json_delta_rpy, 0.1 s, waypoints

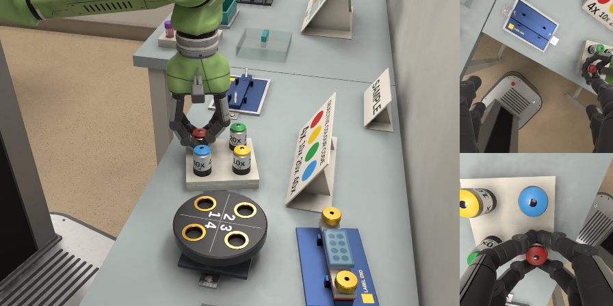R 479 67 42, 1 0 -100, -83 -56 0, 0, tips 19 -5 147, 18 7 147, -18 6 146, -18 -6 146. L 326 199 222, 22 0 -98, 69 -71 15, 126, tips 18 74 147, 18 -74 147, -18 -74 147, -18 74 147. Camera 827 -467 481, -39 70 -60, 87 49 2

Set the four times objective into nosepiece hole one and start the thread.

{"right": {"position": {"x": 2.0, "y": -2.9, "z": 24.5}, "rotation": {"roll": -0.2, "pitch": 0.4, "yaw": -0.5}, "thumb": {"thumb_x": -0.2, "thumb_y": 10.3, "thumb_z": -4.7}, "index": {"index_x": 0.0, "index_y": -15.5, "index_z": -6.9}, "middle": {"middle_x": 0.0, "middle_y": -14.4, "middle_z": -6.8}, "ring": {"ring_x": 0.0, "ring_y": 13.8, "ring_z": -6.8}}, "left": {"position": {"x": 0.1, "y": -0.2, "z": -0.3}, "rotation": {"roll": 0.0, "pitch": -0.1, "yaw": 0.0}}}
